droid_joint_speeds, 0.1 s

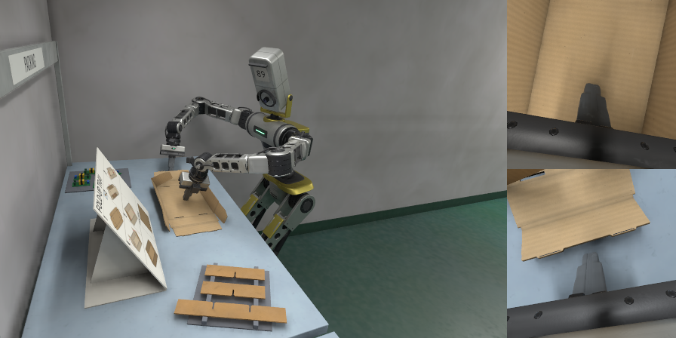R joints 102 57 -113 105 99 -55 -36, 469 -202 22, 19 32 -93, 97 -19 13, 0. L joints 93 40 -104 97 99 -50 -47, 494 79 18, 16 -45 -88, -96 11 -24, 0. Torso joints 298. Base. Camera 901 1179 615, -51 -78 -36, -85 52 9

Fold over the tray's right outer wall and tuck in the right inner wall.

[-0.01, 0.00, 0.00, 0.01, -0.03, 0.04, -0.06, 1.00, 0.00, 0.00, 0.00, 0.00, 0.00, 0.00, 0.00, 1.00, 0.000, 0.000, 0.000, 0.00]
